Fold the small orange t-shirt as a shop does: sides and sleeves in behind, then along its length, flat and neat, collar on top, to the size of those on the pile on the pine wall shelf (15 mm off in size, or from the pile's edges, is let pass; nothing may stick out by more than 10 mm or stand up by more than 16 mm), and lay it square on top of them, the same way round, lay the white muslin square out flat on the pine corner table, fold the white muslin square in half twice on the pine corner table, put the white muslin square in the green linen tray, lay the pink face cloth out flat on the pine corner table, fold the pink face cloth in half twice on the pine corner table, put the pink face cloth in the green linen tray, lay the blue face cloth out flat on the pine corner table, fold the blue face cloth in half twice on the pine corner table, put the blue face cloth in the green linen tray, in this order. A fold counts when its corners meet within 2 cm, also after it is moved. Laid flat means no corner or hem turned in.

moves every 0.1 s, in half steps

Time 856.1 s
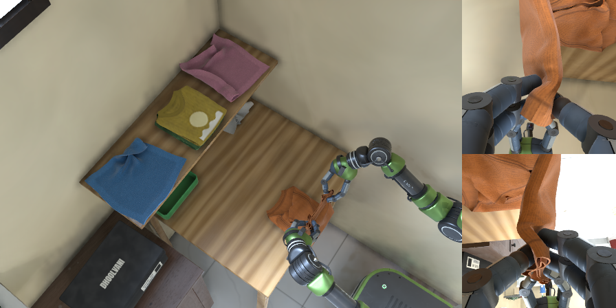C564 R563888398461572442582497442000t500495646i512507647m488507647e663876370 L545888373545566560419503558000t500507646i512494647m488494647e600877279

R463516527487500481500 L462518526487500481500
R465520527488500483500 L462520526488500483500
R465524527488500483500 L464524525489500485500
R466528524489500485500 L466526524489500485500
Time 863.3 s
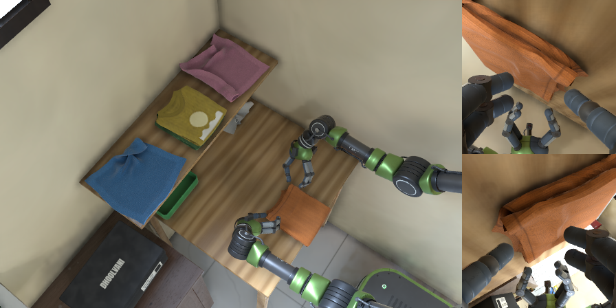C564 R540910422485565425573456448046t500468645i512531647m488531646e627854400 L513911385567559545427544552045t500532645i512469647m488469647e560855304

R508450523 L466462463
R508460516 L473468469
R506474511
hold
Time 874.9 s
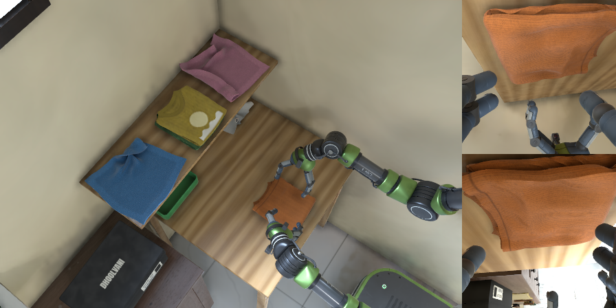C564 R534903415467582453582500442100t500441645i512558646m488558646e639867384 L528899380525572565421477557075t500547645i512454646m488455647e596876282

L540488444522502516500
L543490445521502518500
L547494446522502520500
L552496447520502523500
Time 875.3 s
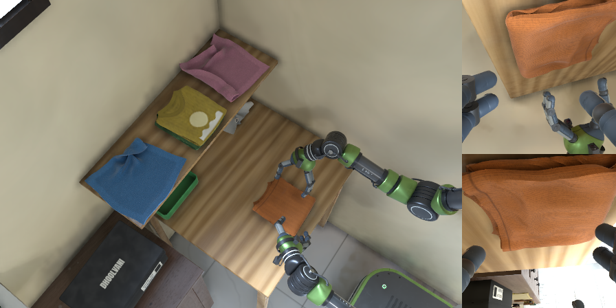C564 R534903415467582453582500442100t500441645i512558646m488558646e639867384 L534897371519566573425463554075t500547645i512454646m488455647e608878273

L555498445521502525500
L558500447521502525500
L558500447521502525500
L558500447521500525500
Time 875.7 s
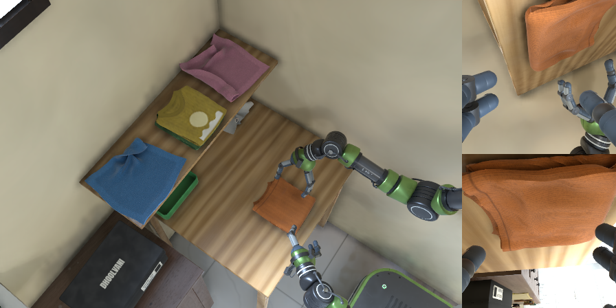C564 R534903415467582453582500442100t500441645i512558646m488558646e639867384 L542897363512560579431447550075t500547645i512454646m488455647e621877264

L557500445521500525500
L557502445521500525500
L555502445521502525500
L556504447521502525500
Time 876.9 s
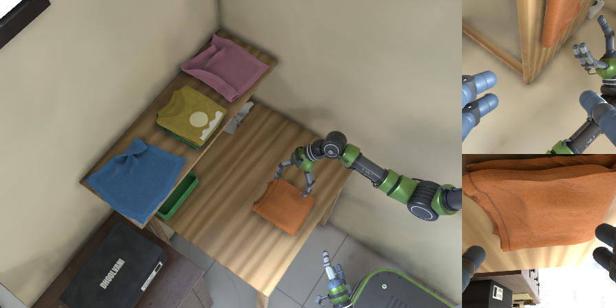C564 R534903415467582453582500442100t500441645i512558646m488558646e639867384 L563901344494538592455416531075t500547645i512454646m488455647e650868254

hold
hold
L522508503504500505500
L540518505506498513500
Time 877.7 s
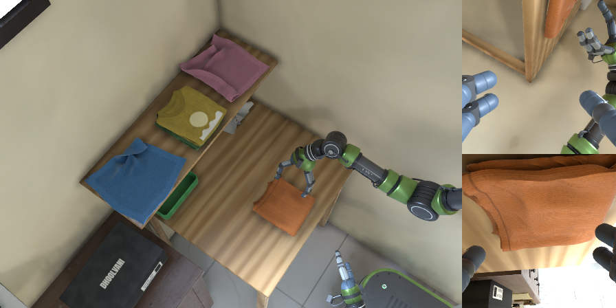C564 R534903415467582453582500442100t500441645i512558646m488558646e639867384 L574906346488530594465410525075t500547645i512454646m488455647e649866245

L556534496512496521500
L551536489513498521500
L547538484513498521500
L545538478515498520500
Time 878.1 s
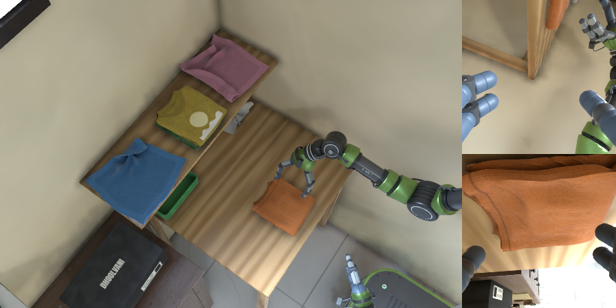C564 R534903415467582453582500442100t500441645i512558646m488558646e639867384 L582912344484522596475405518075t500547645i512454646m488455647e644865237

L545538476515500520500
L540536476513500521500
L530526483510500516500
hold
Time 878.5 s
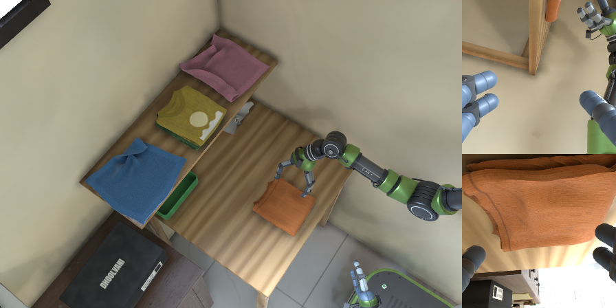C564 R534903415467582453582500442100t500441645i512558646m488558646e639867384 L587917341481514597485402511075t500547645i512454646m488455647e639867236

hold
hold
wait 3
R498496494499500503500
R491494486496500506500
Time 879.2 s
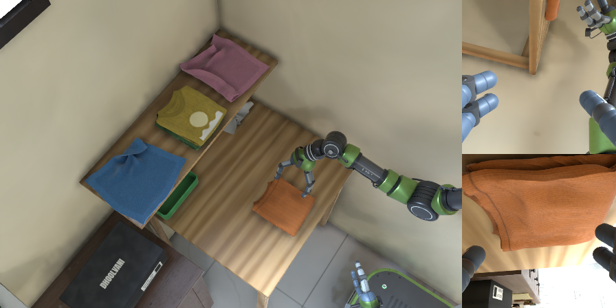C564 R534903415467582453582500442100t500441645i512558646m488558646e639867384 L588917341481513597486402511075t500547645i512454646m488455647e638867235

R482488477491502511500
R474484467485502518500
R466478457480502522500
R459470448476504527500
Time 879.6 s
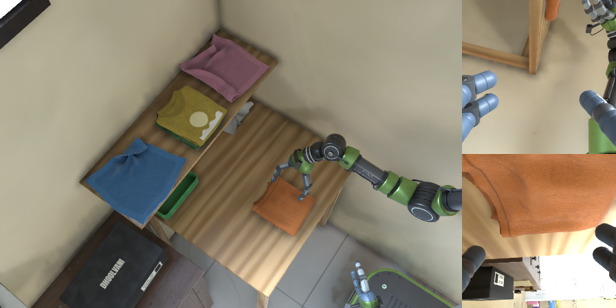C564 R530901411460576448581502442100t500441645i512558646m488558646e639867383 L588917341481513597486402511075t500547645i512454646m488455647e638867235

R452460440469506532500
R448450435464508536500
R447440431457510540500
R448432433451512542500
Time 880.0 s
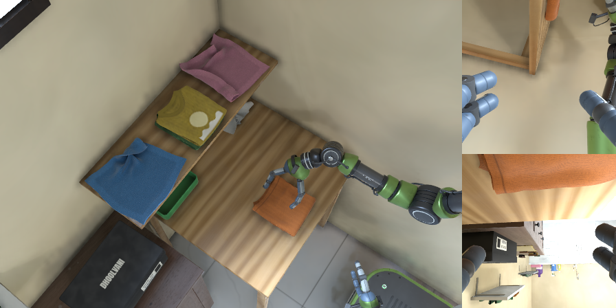C564 R522894401446557438578506438100t500441645i512558646m488558646e640868381 L588917341481513597486402511075t500547645i512454646m488455647e638867235

R451424436443516543500
R454418446436520543500
R460414457429524541500
R465414472423528541500
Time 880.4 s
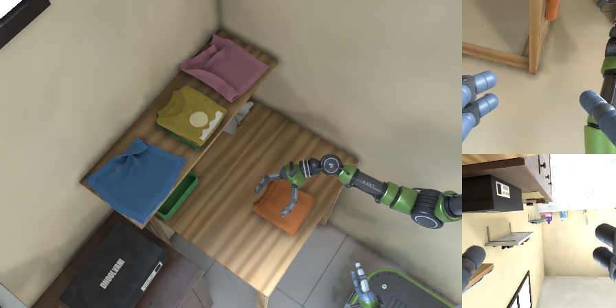C564 R514881391431521431571501429100t500441645i512558646m488558646e642869378 L588917341481513597486402511075t500547645i512454646m488455647e638867235

R473420490415532537500
R482434508410536533500
R491450529405540526500
R496474546401544519500
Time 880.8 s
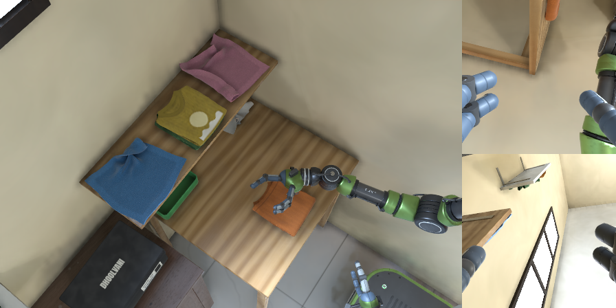C564 R509868392419478445559478422100t500441645i512558646m488558646e644871374 L588917341481513597486402511075t500547645i512454646m488455647e638867235

R505504558396546512500
R512534568393546507500
R521562573388548500500
R533582584385548497500
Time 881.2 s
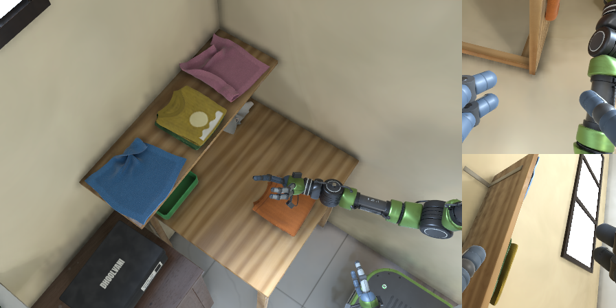C564 R510870403412453487542438434100t500441645i512558646m488558646e647873370 L588917341481513597486402511075t500547645i512454646m488455647e638867235

R544596591380550494500
R553610588377550493500
R561618581373552494500
R564618576366556497500
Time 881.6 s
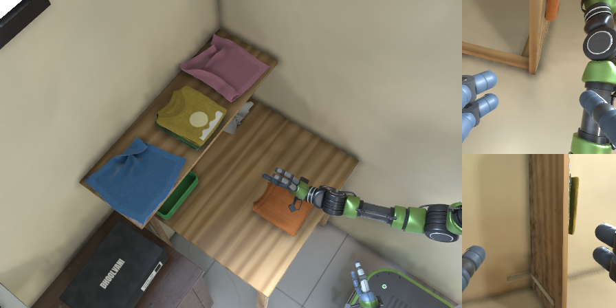C564 R517886418415465540527407477100t500441645i512558646m488558646e651874368 L588917341481513597486402511075t500547645i512454646m488455647e638867235

R565610567358564500500
R562600546352568500500
R560592514351568498500
R556584477356564494500
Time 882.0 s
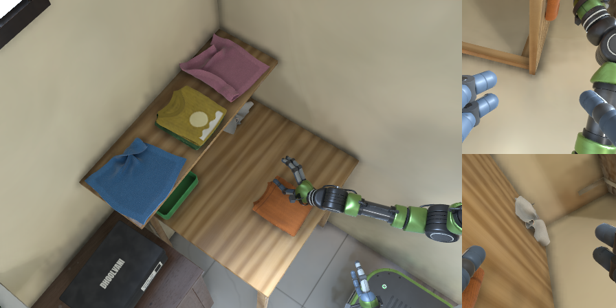C564 R527904428437513576531414540100t500441645i512558646m488558646e650874368 L588917341481513597486402511075t500547645i512454646m488455647e638867236

R551568445363560489500
R547546421374554484500
R542520407385548480500
R542502399399540475500
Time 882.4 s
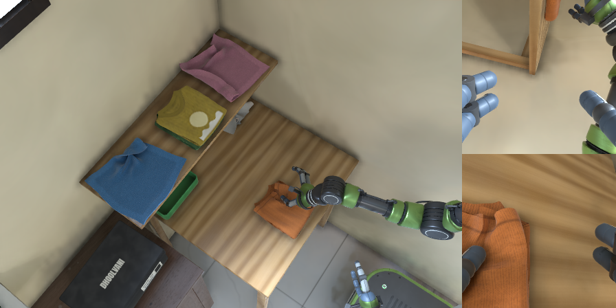C564 R534914420459563566544450574100t500441645i512558646m488558646e646873370 L588917341481513597486402511075t500547645i512454646m488455647e638867235

R540484400410532471500
R541472404420526470500
R540464412431520471500
R539460421442516471500
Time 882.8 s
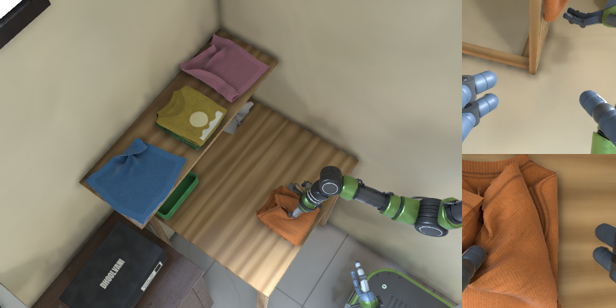C564 R542913402482594529554484583100t500441645i512558646m488558646e642871372 L588917341481513597486402511075t500547645i512454646m488455647e638867235

R536458433451512474500
R532460445461508477500
R529464456468506481500
R523472467477504487500
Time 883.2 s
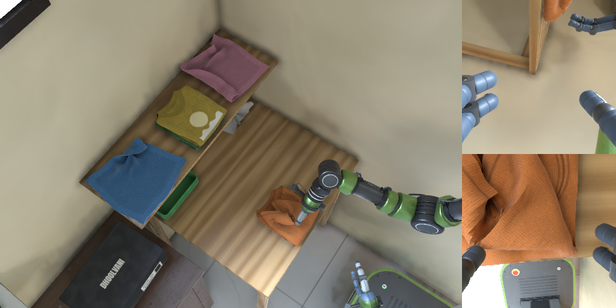C564 R547908393494599509557496582100t500441645i512558646m488558646e639869374 L588917341481513597486402511075t500547645i512454646m488455647e638867235

R516480478484502491500
R509488489
hold
hold
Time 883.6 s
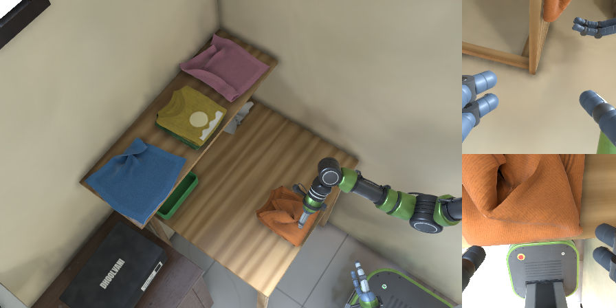C564 R549905389500600500558500581100t500441645i512558646m488558646e638869374 L588917341481513597486402511075t500547645i512454646m488455647e638867235

hold
hold
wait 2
B506500500
B518500500
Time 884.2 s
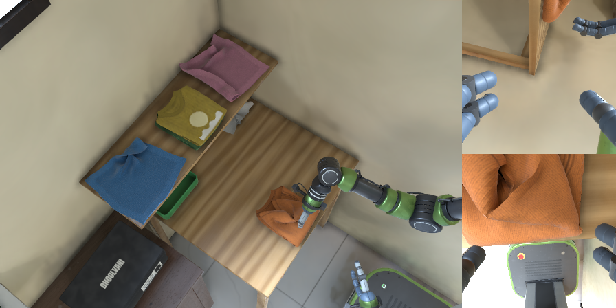C564 R549904389500600500558500581100t500441645i512558646m488558646e638869375 L587917341481513597486402510075t500547645i512454646m488455647e637867236

B532500500
B543500500
B549500500
B550500500
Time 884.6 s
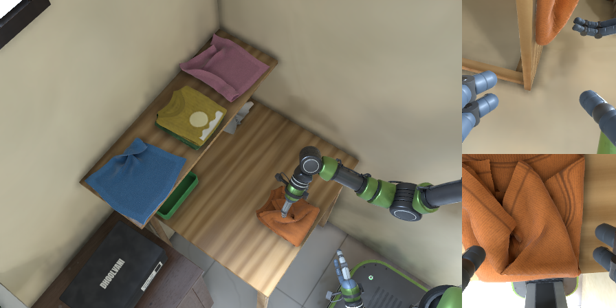C564 R532905401500600500558500581100t500441645i512558646m488558646e624869384 L571918353481513597486402511075t500547645i512454646m488455647e623867246

B544501500
B534501500
L508496493 B520500500
hold
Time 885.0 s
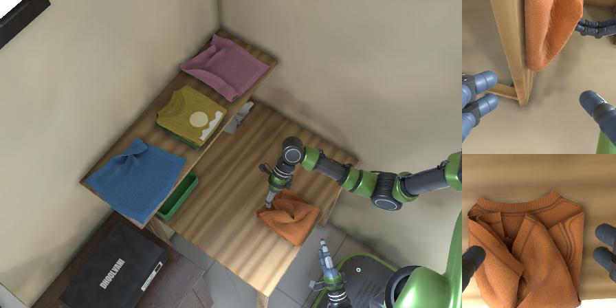C564 R522905408500600500558500581100t500441645i512558646m488558646e612869393 L560918360482513597485402511075t500547645i512454646m488455647e611867254

hold
hold
hold
hold
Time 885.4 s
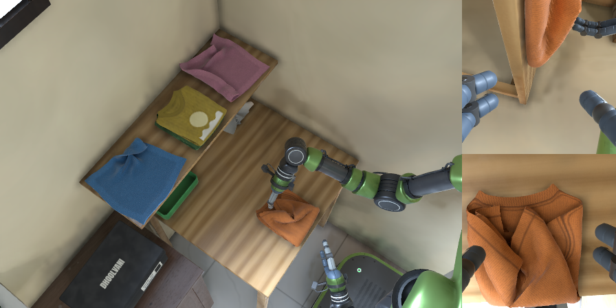C564 R523904407500600500558500581100t500441645i512558646m488558646e612869393 L562917359481513597486402510075t500547645i512454646m488455647e611867254

R497502503
hold
hold
hold
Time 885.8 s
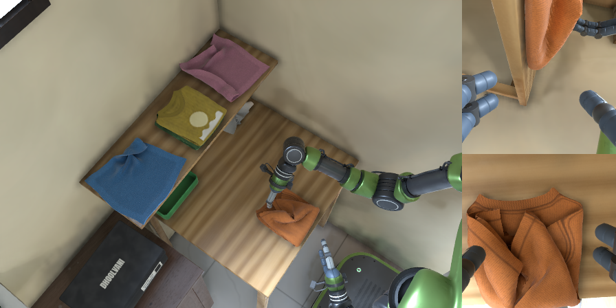C564 R523904408500600500558500581100t500441645i512558646m488558646e612869393 L561917360481513597486402511075t500547645i512454646m488455647e611867255

hold
hold
hold
hold
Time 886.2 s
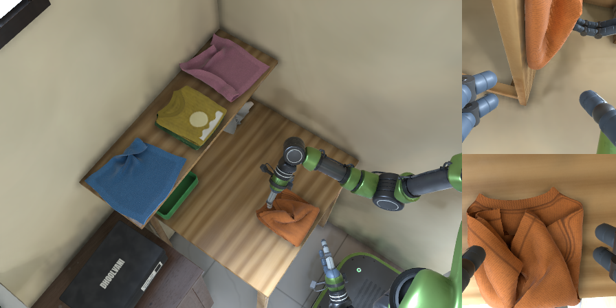C564 R523905408500600500558500581100t500441645i512558646m488558646e612869393 L561917360481513597486402511075t500547645i512454646m488455647e611867255

hold
R504496499 L502496499
R502486499e500488500 L502486499e500488500
R502470499e500470500 L502470499e500472500
R502450499e498454501 L502452499e500454500
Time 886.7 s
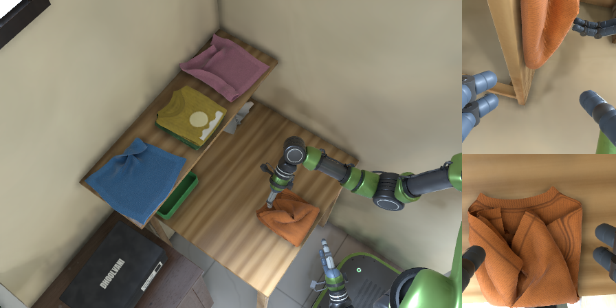C564 R523903408500600500558500581100t500441645i512558646m488558646e612867393 L561916360481513597486402510075t500547645i512454646m488455647e611865254

R502436499e498444501 L502436499e502442495
R502432499e498440501 L502434499e502440495
R502434499e498440501 L502434499e503440497
R502438499e498442501 L502438499e502442499
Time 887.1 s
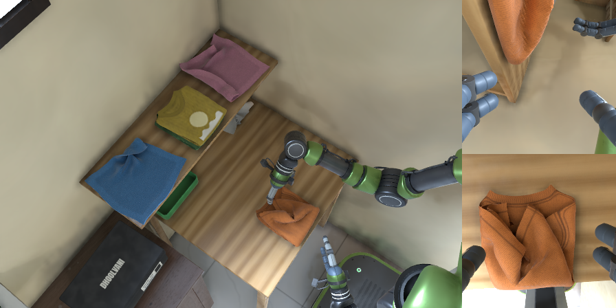C564 R523893408500600500558500581100t500441645i512558646m488558646e611859393 L561906360481513597486402511075t500547645i512454646m488455647e612856254

R502442499e500442500 L502440499e500442500
R502442499e500442500 L502442499e498442501
R502446499e500442500 L502446499e497444503
R502456499e502444499 L502456499e494448508
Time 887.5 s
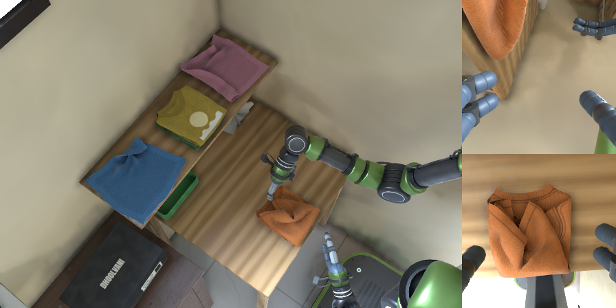C564 R523884408500600500558500581100t500441645i512558646m488558646e611850393 L561897360481513597486402511075t500547645i512454646m488455647e612847254

R502472499 L502472499
hold
hold
hold
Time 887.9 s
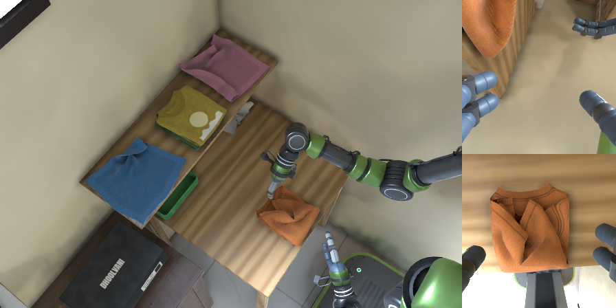C564 R523881408500600500558500581100t500441645i512558646m488558646e612845393 L561894360481513597486402511075t500547645i512454646m488455647e611843255

hold
hold
R504504499498500501500t500506500i500495500m500495500
R503512497497500503500m500494500
R505518496495500504500t500506500i500494500
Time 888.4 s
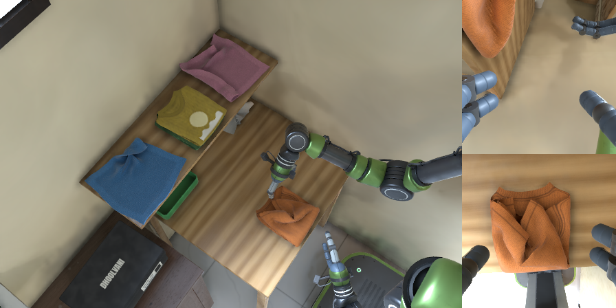C564 R523882408499600499558501581091t500446645i512555646m488554646e612845393 L561893360481513597486402511075t500547645i512454646m488455647e611843255

R503520497495500504500t500506500i500494500m500494500
R503522497495500504500t500506500i500494500m500494500
R503522497495500504500t500506500i500494500m500494500
R503522497495500504500t500506500i500494500m500494500
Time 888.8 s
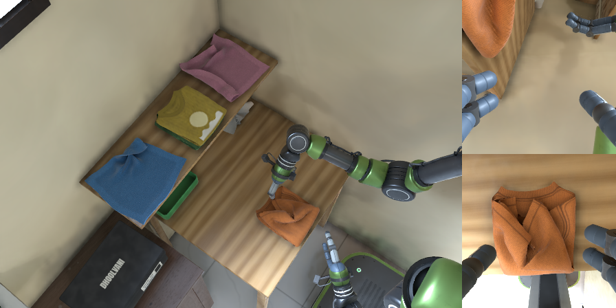C564 R523885407497600496558505581079t500452645i512548646m488547646e614846393 L561893360481513597486402511075t500547645i512454646m488455647e611843255

R505522496495500504500t500506500i500494500m500494500
R504522494495500504500t500506500i500495500m500494500
R504522494495500504500t500506500i500495500m500495500
R502522495495500504500t500505500i500495500m500495500
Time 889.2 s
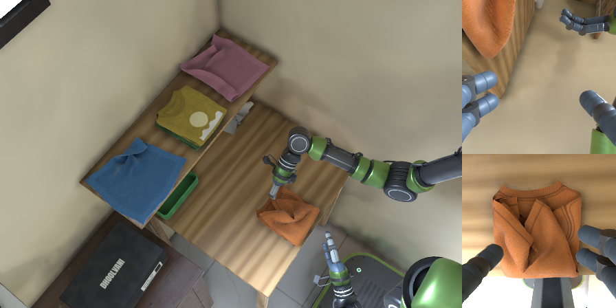C564 R523889406496600493558508581066t500459645i512542646m488541646e615846393 L561893360481513597486402511075t500547645i512454646m488455647e611843255

R502522495495500504500t500505500i500495500m500495500
R503522497495500504500t500505500i500495500m500495500
R503522497496500506500t500505500i500495500m500495500
R503522497496500506500t500505500i500495500m500495500
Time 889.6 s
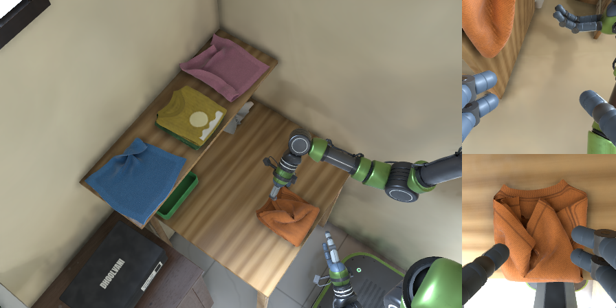C564 R523893406493599491558511581055t500465645i512537646m488536646e616847393 L561893360481513597486402511075t500547645i512454646m488455647e611843255

R504522494495500504500t500505500i500495500m500495500
R504522494495500504500t500505500i500495500m500495500
R503522497495500504500t500504500i500495500m500495500
R503524497495500504500t500504500i500495500m500495500
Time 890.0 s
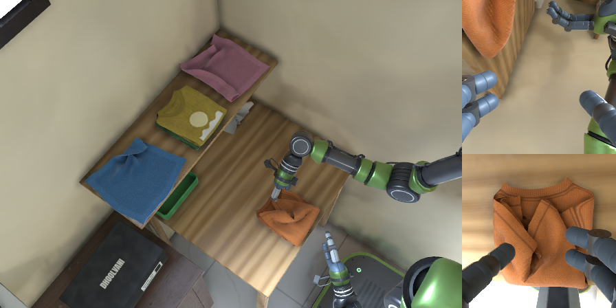C564 R523896405491599488557515581044t500470645i512531646m488531646e618847392 L561893360481513597486402511075t500547645i512454646m488455647e611843255

R503522497495500504500t500504500i500495500m500495500
R503522497495500504500t500504500i500495500m500495500
R502522495495500504500t500504500i500495500m500495500
R502522495495500504500t500504500i500495500m500496500
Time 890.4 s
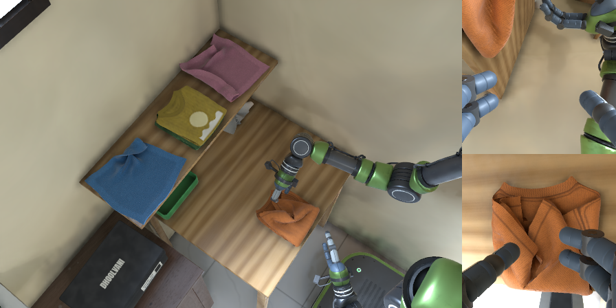C564 R524900405490598485557518580035t500474645i512527646m488526646e619848393 L561893360481513597486402511075t500547645i512454646m488455647e611843255

R502522495495500504500t500504500i500495500m500496500
R503522497495500504500t500504500i500495500m500496500
R505522496495500504500t500504500i500495500m500496500
R503522497496500506500t500504500i500495500m500496500
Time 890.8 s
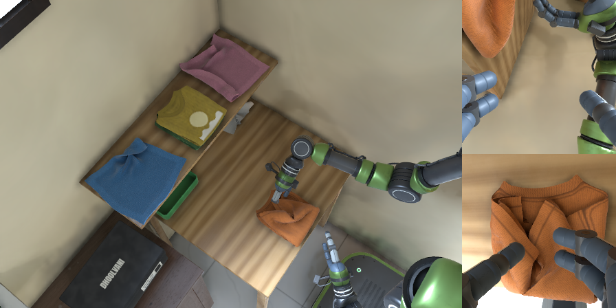C564 R524904404488598482557522580025t500479645i512520646m488521646e619848393 L561893360481513597486402511075t500547645i512454646m488455647e611843255

R503522497495500504500t500504500i500495500m500496500
R503516497t500504500i500495500m500496500
Rt500504500i500495500m500496500
Rt500504500i500495500m500496500
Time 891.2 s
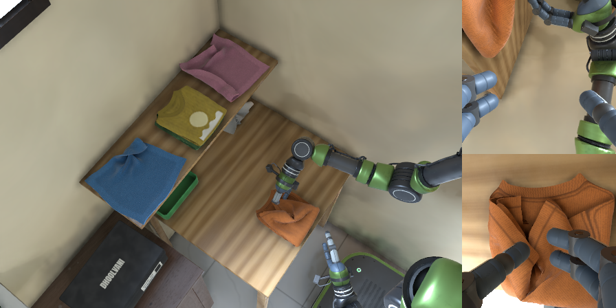C564 R524906403486597481556524579015t500483645i512515646m488516646e620848393 L561893360481513597486402511075t500547645i512454646m488455647e611843255

Rt500504500i500495500m500496500
Rt500504500i500495500m500496500
Rt500504500i500495500m500496500
Rt500504500i500495500m500496500
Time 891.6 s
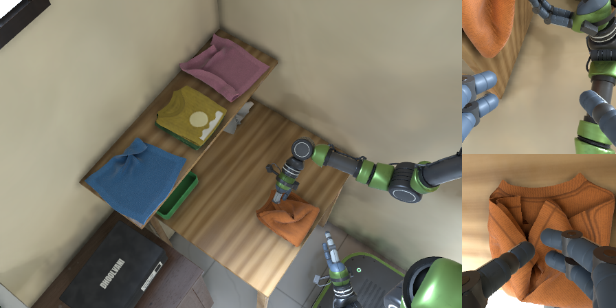C564 R524906403486597480556524579006t500488645i512509647m488512646e620848393 L561893360481513597486402511075t500547645i512454646m488455647e611843255

Rt500504500i500495500m500496500
Rt500504500i500495500m500495500
R502502499t500504500m500495500
R502512499t500504500m500495500
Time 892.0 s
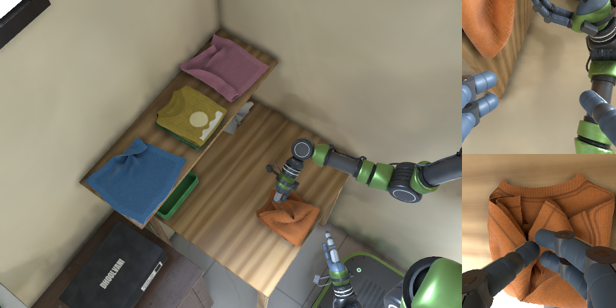C564 R524907403486597480556524579000t500493645i512505647m488507647e620848393 L561893360481513597486402511075t500547645i512454646m488455647e611843255

R502522499t500504499i500496499m500497499
R501528497t500514493i500488494m500489495
R501530497t500523485i500480489m500481490
R501532497t500523485
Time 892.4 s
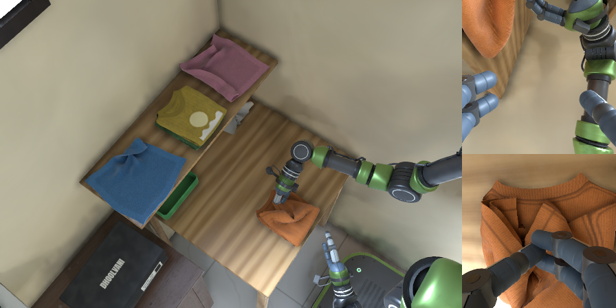C564 R524911403486597480556524579000t500498643i512501645m488502645e619848393 L561893360481513597486402511075t500547645i512454646m488455647e611843255

R502532499t500515491i500487493m500488494
R502532499t500507496i500493496m500495497
R502532499t500501500i500498499m500500499
R502532499t500497502i500502501m500503501
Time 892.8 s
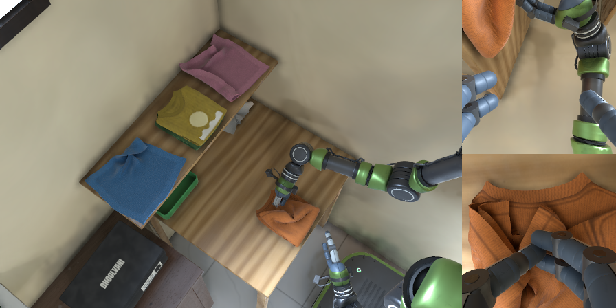C564 R524916403486597480556524579000t500497643i512502645m488503645e618847393 L561893360481513597486402511075t500547645i512454646m488455647e611843255

R502530499t500497501
R506520504
R508510510t500506497i500493497m500495498
R509504514t500517490i500484492m500486493
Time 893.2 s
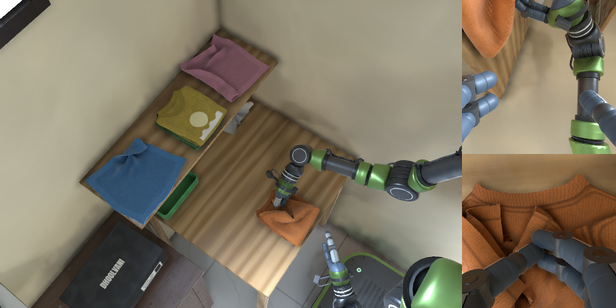C564 R524920404486597480556524579000t500496643i512502646m488504645e618847394 L561893360481513597486402511075t500547645i512454646m488455647e611843255

R508502516t500526482i500477486m500479487
R508500516t500524483m500480488
R508498516t500522485
R508498516m500482490
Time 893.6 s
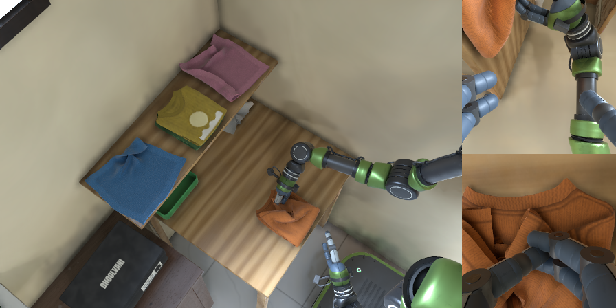C564 R525920407486597480556524579000t500501640i512499644m488501643e618847395 L561893360481513597486402511075t500547645i512454646m488455647e611843255

R508498518i500481489
R508500518
R510500518
R510500516
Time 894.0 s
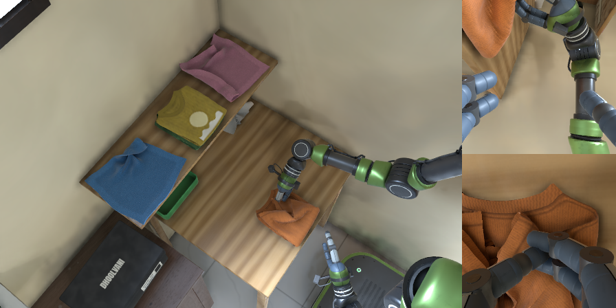C564 R526920410486597480556524579000t500501640i512498644m488500643e618847396 L561893360481513597486402511075t500547645i512454646m488455647e611843255

R510500516
R508498516
R508498516
hold
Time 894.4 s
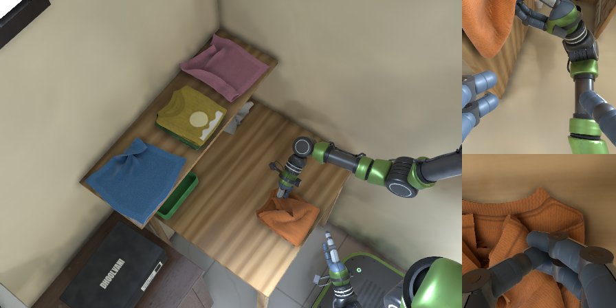C564 R527920412486597480556524579000t500501640i512498644m488500643e618847397 L561893360481513597486402511075t500547645i512454646m488455647e611843255

hold
hold
hold
R502490499t500520487 L489494504492502490500t500498500i500502500m500501500
R503482501t500515491i500487492m500488493 L475490506487502481500t500490500i500510500m500510500
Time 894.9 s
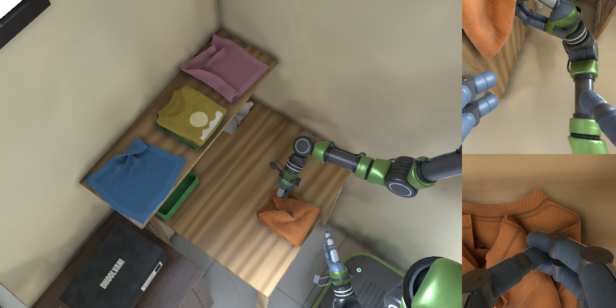C564 R528920413486597480556524579000t500501640i512498644m488500643e618847397 L561893360482513597486402511075t500547645i512454646m488455647e612843255

R503476501t500498500i500504499m500504500 L461486509482502472500t500488500i500512500m500512500
R504474501t500481504i500518502m500518503 L456486508479502469500t500488500i500512500m500512500
R504472501t500477505i500522503m500520503 L454486507478502467500t500488500i500512500m500512500
R504472501i500520503m500518503 L452486508478502467500t500488500i500512500m500512500
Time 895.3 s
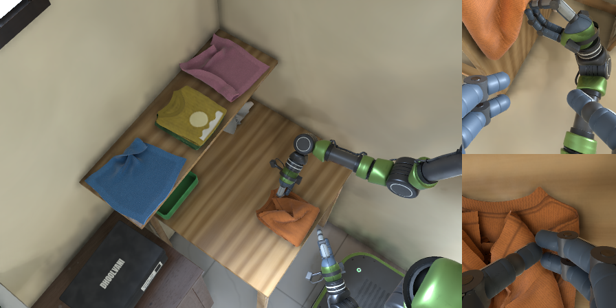C564 R528916413486597481556524579005t500489643i512510645m488512646e619847396 L555892362487526596470407522049t500533645i512467646m488467647e620842260

R503472501m500510501 L451486510478500467500t500497500i500502500m500503500
R503472501i500505500 L449488513478500467500t500486496i500510498m500511497
R502474499500498500500 L449494517476500468500t500499500i500501500m500502500
R500476500501494502500 L448498522476500468500t500488497i500510498m500510498
